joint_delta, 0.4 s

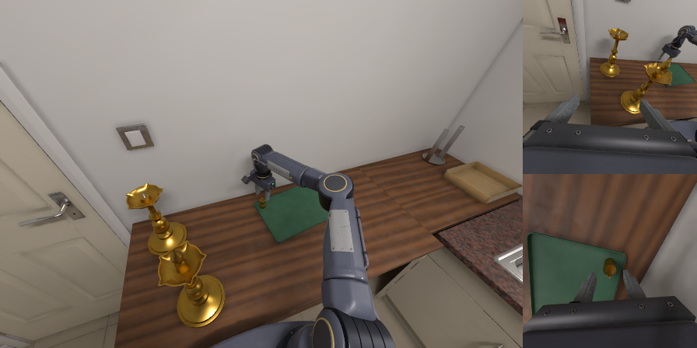R joints 23 73 56 52 106 -84 -93, 644 -235 918, 0 0 -100, 90 44 0, 48. L joints 84 -40 -16 137 40 89 64, 185 313 1168, 78 -21 -59, -18 -98 11, 110. Torso joints 576. Base. Head -19 41. Camera 52 -28 1598, 71 -24 -66, -32 -95 0

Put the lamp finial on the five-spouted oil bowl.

R511534498500476527504500 L500498500498500503503500 T499 B500500500
